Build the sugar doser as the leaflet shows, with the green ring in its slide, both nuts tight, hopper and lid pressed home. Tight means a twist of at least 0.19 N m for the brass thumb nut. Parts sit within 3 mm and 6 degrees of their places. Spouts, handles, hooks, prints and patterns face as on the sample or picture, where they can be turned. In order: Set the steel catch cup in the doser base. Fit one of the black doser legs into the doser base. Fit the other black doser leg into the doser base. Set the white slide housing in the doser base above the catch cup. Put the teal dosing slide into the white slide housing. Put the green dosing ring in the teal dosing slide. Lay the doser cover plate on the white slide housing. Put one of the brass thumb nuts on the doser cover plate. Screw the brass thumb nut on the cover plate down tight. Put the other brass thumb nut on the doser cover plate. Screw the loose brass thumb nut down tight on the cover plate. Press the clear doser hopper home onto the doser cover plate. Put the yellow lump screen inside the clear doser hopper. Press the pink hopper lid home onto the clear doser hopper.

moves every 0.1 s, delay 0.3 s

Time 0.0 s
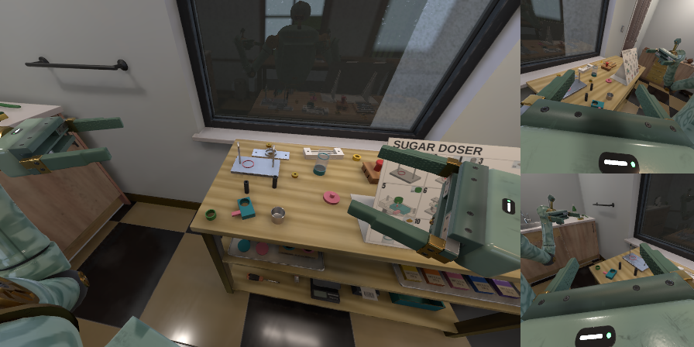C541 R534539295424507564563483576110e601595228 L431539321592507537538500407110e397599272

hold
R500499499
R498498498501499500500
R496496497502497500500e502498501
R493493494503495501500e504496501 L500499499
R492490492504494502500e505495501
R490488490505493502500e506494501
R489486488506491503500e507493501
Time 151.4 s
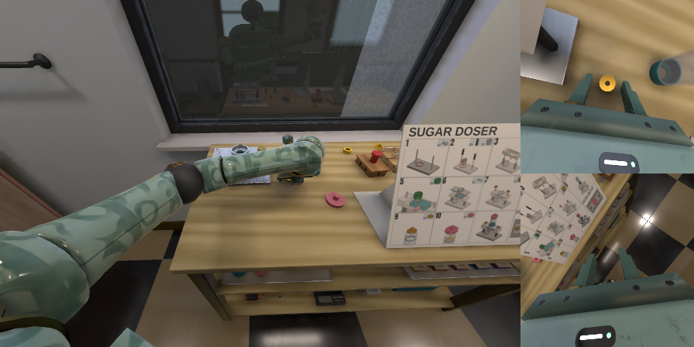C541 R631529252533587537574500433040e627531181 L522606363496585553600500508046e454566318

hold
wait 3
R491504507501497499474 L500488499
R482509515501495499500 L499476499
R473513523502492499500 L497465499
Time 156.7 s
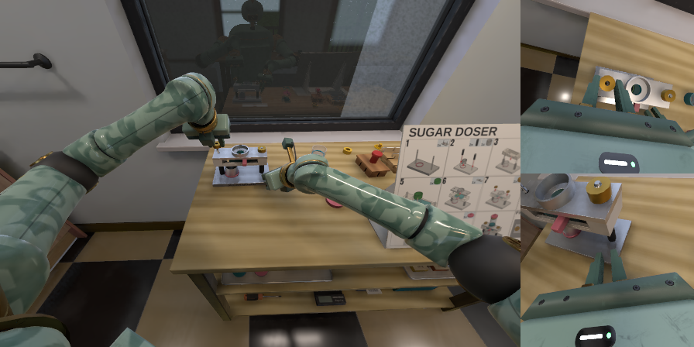C541 R502598358458562566584500554014e578562272 L462574368497584555600501504027e402555313

hold
hold
hold
hold
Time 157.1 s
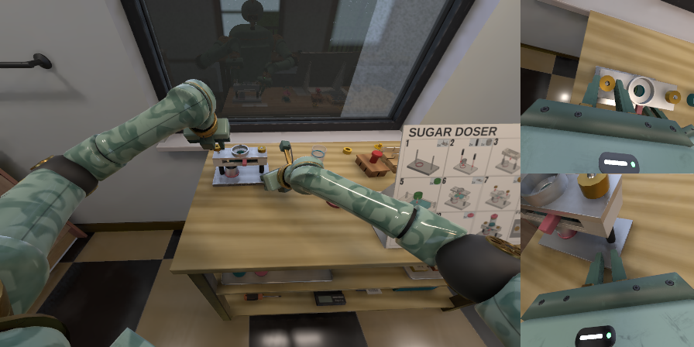C541 R501601361458562566584500554014e575563273 L462577368497583555600501504027e401557312

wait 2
R500501499 L500503500
R500503499 L500506500
R500503500 L500505500
R500503500
R500504500499500500500
R500505500
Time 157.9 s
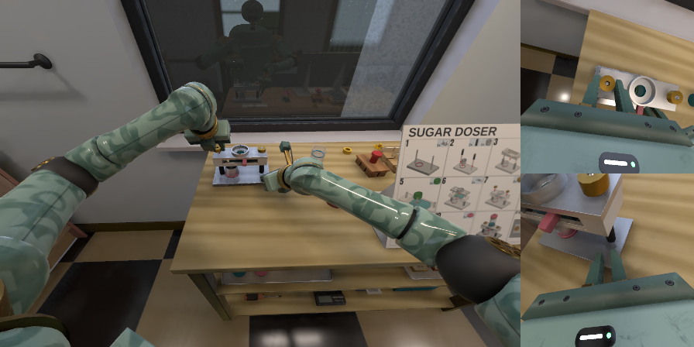C541 R501602361458562566584500554014e575564273 L462579368497583555600501504027e401558312

R500506501498500499500
hold
hold
L500501500
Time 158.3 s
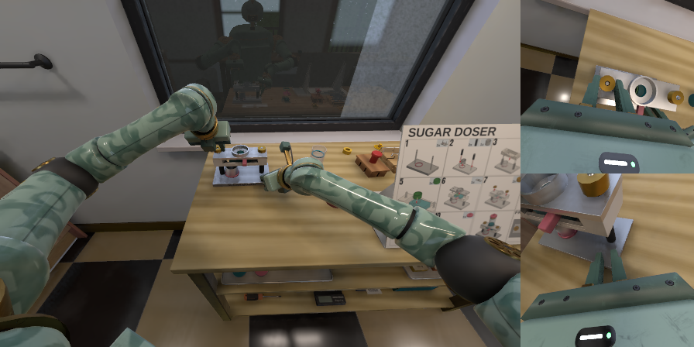C541 R501602361457562566584500554014e575564273 L462579369497583555600500504027e401558312

L500501500500500500511
R501504499
R500503499 L500501500498500500500
R500503500 L500501500493500500500
L500501500488500500500
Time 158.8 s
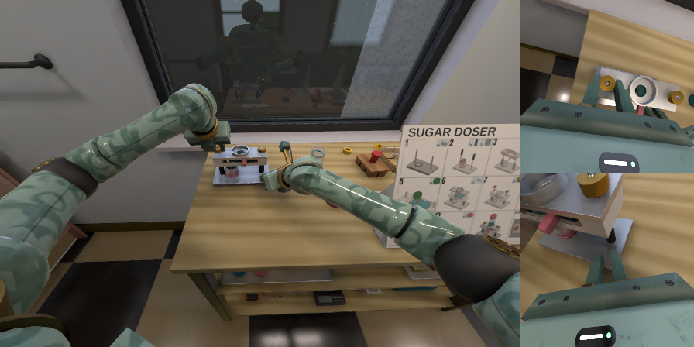C541 R501602361457562566584500554014e575563274 L462579369497583555600500504029e401558312

L500501499486500499500
L500501499485500499500
L500501499484500499500
L501501499484500499500
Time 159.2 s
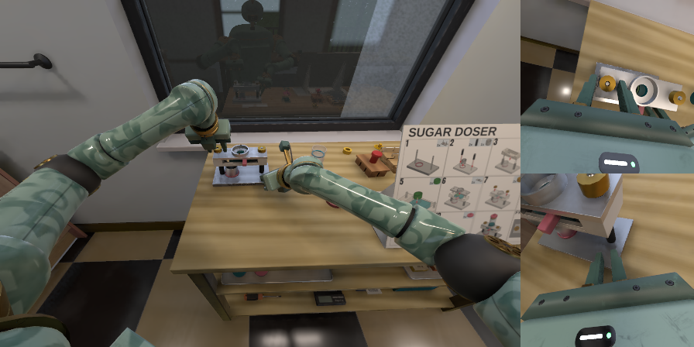C541 R501602361458563565584500554014e575563273 L462580368497588547600501504038e403556313

L501501499485500499500
L501501499485501499500
L500500499485501498500
L500500499486499499500
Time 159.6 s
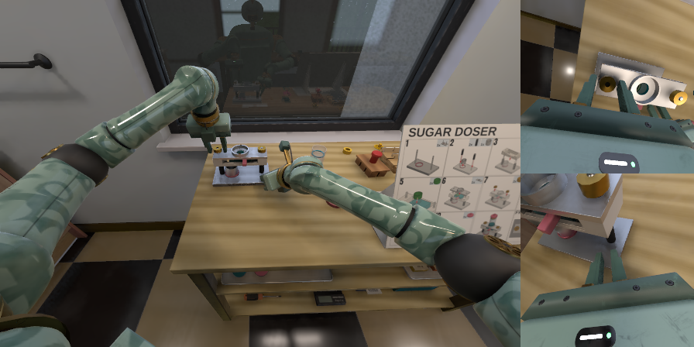C541 R501602361458563565584500554014e575563273 L462580368498597525600500505038e407552316

L500500500492492499500
L501499500497483500500
L500499499499468500500
L500500500499455500500
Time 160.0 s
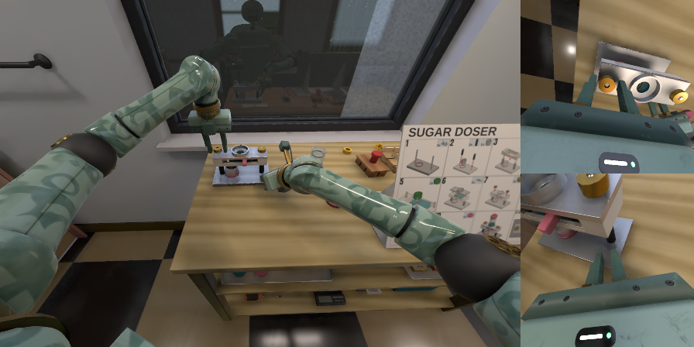C541 R501602361458563565584500554014e575563273 L462581368500600502600500505038e412548319

L500500500499451500500
L500499500499449499500
L500499500499450499500
L500500500499449500500
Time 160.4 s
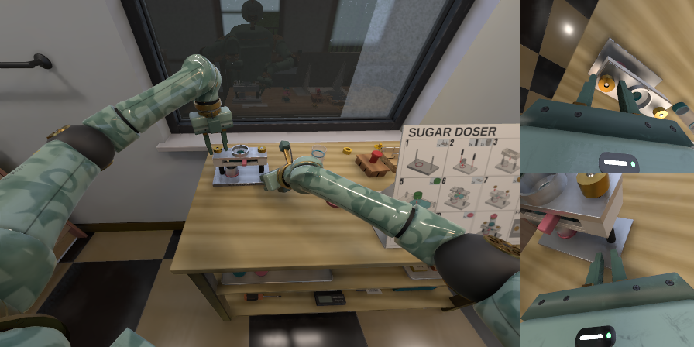C541 R501602361458563565584500554014e575563273 L462581368500600500588500548038e412544320

L500500500499449500500
L500499500499450500500
L500499500499449500500
L500500500499449499500
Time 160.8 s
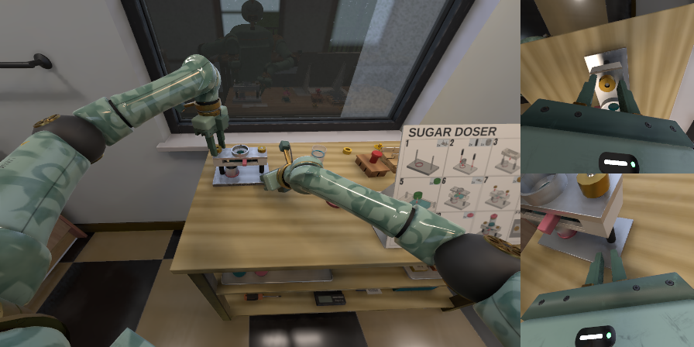C541 R501602361458563565584500554014e575563273 L462581368500600500529500596038e410539319

L500500499499450499500
L500499499498450499500
L501499500498450499500
L501500500499450500500
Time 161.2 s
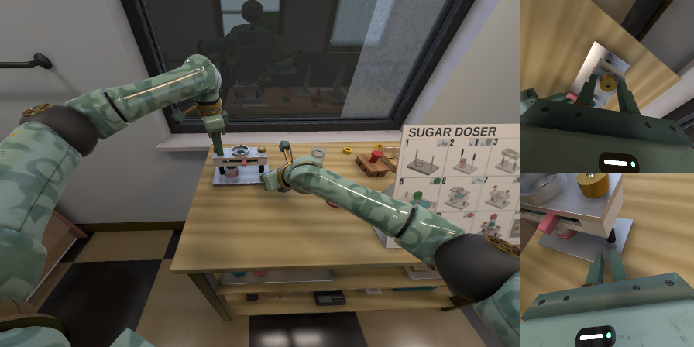C541 R501602361458563565584500554014e575563273 L462581368500600501453499588038e409535319

L500500500499449500500
L500499500499448499500
L500499500499449499500
L500500500498449499500
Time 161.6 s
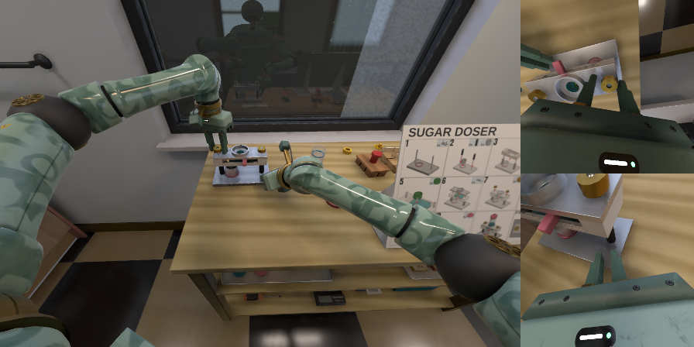C541 R501602361458563565584500554014e575563273 L462581368500600500405500532038e409531318

L500500500498449499500
L501499500499450500500
L501499499499450500500
L500500499499453500500
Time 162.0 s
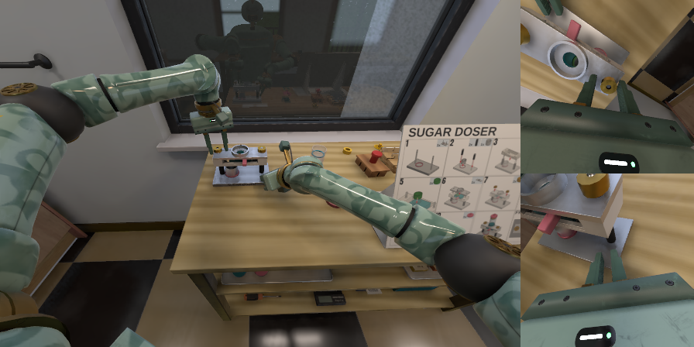C541 R501602361458563565584500554014e575563273 L462581368500600500410500455038e409527318

L500500500499470500500
hold
hold
L500499500501500499500
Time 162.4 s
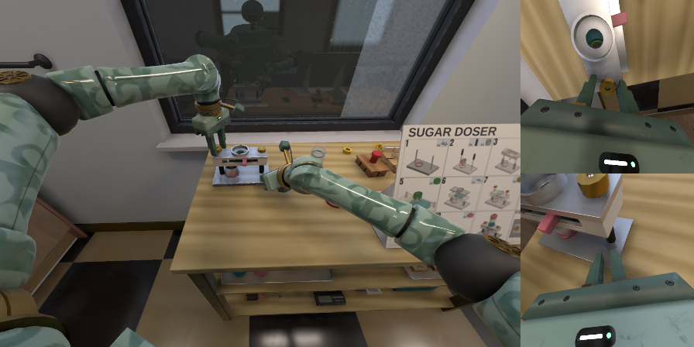C541 R501602361458563565584500554014e575563273 L462581368500600500465500406038e410523317

hold
L499500500500500500500
L500500500500502501462
L500500499500508500500
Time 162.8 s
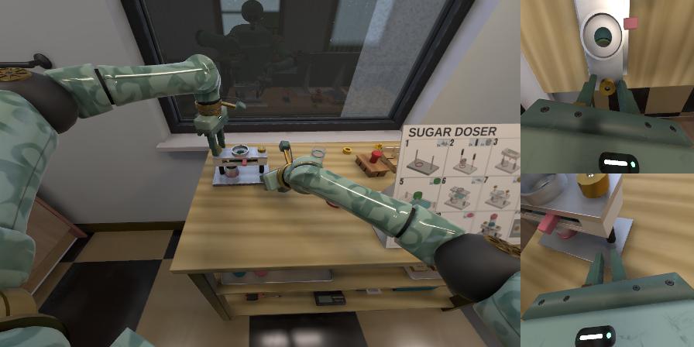C541 R501602361458563565584500554014e575563273 L462581368500600500474500404038e410522317

L500499500500517500500
L500499500501531500500
L500499501502544500500
L500499501502551500500
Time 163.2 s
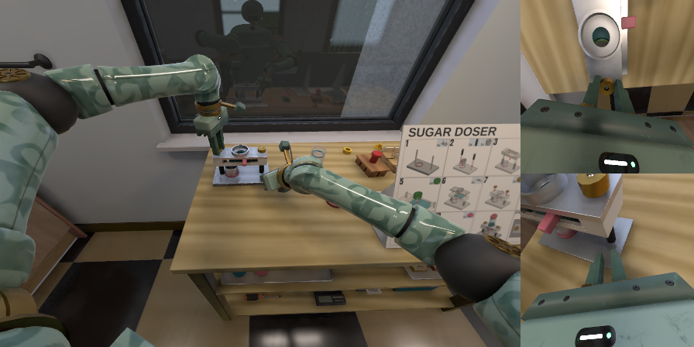C541 R501602361458563565584500554014e575563273 L462581368500600500469500405025e409523317

L500499502502552500500
L501499502503551500500
L501500502503551500500
L502499502503551499500
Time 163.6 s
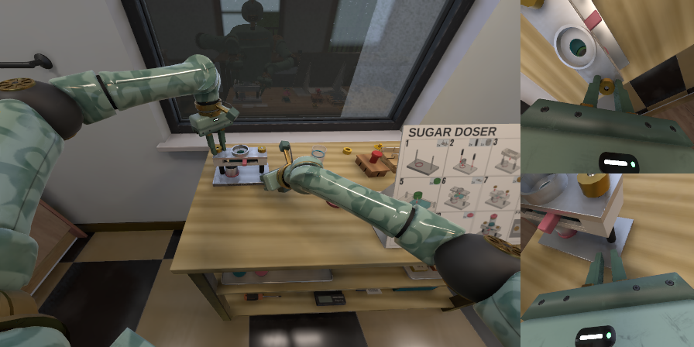C541 R501602361458563565584500554014e575563274 L462581367500600499420499440025e409526318

L502499502502552499500
L503499501502552499500
L504499501502552499500
L504499501502552499500
